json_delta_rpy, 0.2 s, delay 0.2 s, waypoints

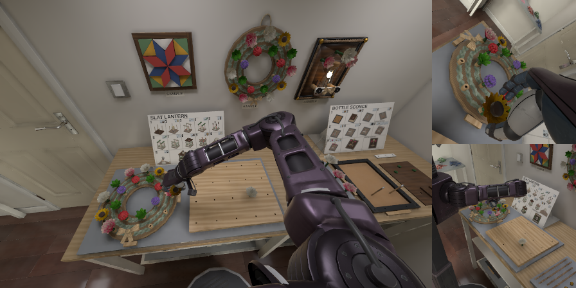R 464 -21 169, 13 -6 -99, 42 91 0, 46, tips 13 10 104, 20 69 106, 5 69 105, -8 34 49, -18 34 44. Base. Head -26 44. Camera 125 -38 708, 65 -31 -70, -44 -90 0

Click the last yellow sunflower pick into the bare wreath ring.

{"arm": {"position": {"x": -10.5, "y": 66.4, "z": -21.8}, "rotation": {"roll": 0.2, "pitch": 0.0, "yaw": 8.8}, "grip": 0.39, "thumb": {"thumb_x": 0.5, "thumb_y": 7.1, "thumb_z": -0.6}, "index": {"index_x": 0.2, "index_y": -4.4, "index_z": -0.3}, "middle": {"middle_x": 0.0, "middle_y": -3.5, "middle_z": -1.0}, "ring": {"ring_x": -0.2, "ring_y": -0.7, "ring_z": 0.8}, "little": {"little_x": 0.2, "little_y": 0.0, "little_z": -0.1}}, "base": {"forward": -0.1, "left": -0.6, "turn_left": 0.0}, "head": {"pan": 0.7, "tilt": -0.1}}
